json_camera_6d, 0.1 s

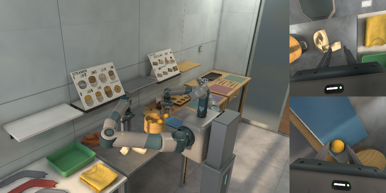R 220 195 2309, -1 92 40, -100 2 -8, 66. L -137 272 1682, -1 92 40, -63 30 -71, 50. Base. Camera 1126, 1 -92 -40
{"right": {"position": [0.220, 0.195, 2.309], "rotation": [0.086, 0.400, -0.912, -0.996, 0.024, -0.084], "gripper": 0.066}, "left": {"position": [-0.137, 0.272, 1.682], "rotation": [0.773, 0.260, -0.579, -0.635, 0.303, -0.711], "gripper": 0.050}, "base": [0.000, 0.000, 0.000]}

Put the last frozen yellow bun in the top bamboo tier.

{"right": {"position": [0.220, 0.195, 2.309], "rotation": [0.086, 0.401, -0.912, -0.996, 0.023, -0.084], "gripper": 0.063}, "left": {"position": [-0.137, 0.272, 1.682], "rotation": [0.773, 0.260, -0.579, -0.635, 0.303, -0.711], "gripper": 0.050}, "base": [0.000, 0.000, 0.000]}
